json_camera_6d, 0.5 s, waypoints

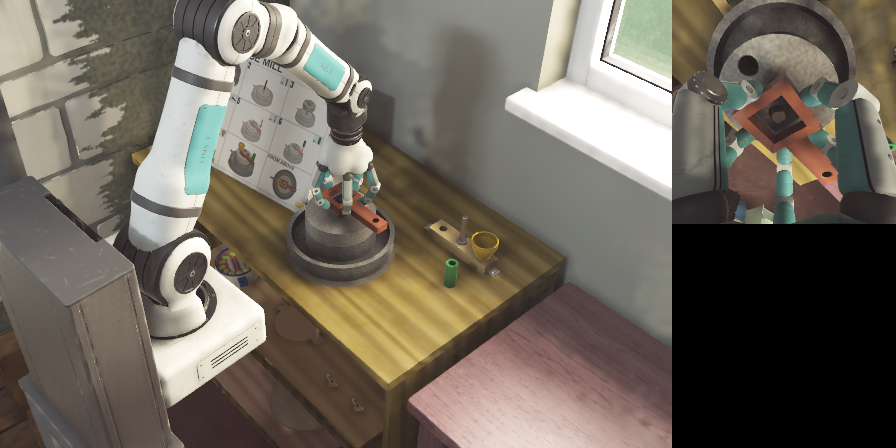R 17 -53 1670, -2 75 66, 64 51 -57, 58, tips 0 -46 146, 35 -12 146, 19 26 145, -19 27 145, -36 -12 146. Base. Camera 1199, 0 -76 -66
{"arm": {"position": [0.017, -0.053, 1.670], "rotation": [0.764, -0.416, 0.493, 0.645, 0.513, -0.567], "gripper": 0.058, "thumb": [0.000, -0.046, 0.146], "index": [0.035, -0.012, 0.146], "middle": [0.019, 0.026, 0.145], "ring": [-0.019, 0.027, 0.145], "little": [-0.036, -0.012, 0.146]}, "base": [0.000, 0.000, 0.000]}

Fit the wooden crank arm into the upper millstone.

{"arm": {"position": [0.017, -0.041, 1.680], "rotation": [0.765, -0.416, 0.493, 0.644, 0.513, -0.567], "gripper": 0.043, "thumb": [0.000, -0.009, 0.130], "index": [-0.011, -0.010, 0.119], "middle": [0.004, 0.002, 0.131], "ring": [-0.003, 0.004, 0.131], "little": [0.010, -0.011, 0.119]}, "base": [0.000, 0.000, 0.000]}
